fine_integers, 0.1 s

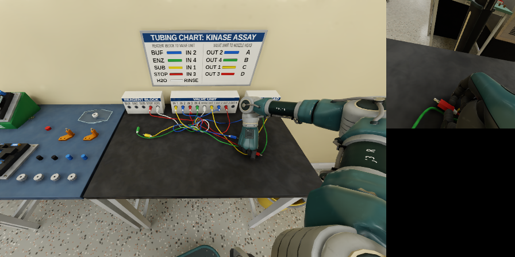R 372 -408 0, -15 -27 -95, -74 67 -7, 1, tips 19 34 107, 19 55 109, 7 45 63, -10 42 56, -22 41 51. Base. Head -20 46. Camera 129 -33 541, 65 -24 -72, -34 -94 0
37203,-40800,34,11566,-26333,2738,129,1865,3364,10691,1856,5524,10854,659,4462,6260,-977,4191,5624,-2178,4132,5115,0,0,0,-3513,8032

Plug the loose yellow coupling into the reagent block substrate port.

37246,-40787,1354,11568,-26331,2759,0,2065,5364,9391,2361,3480,9374,660,4466,6253,-1058,4332,5556,-2123,4066,5125,-14,15,0,-3515,8032
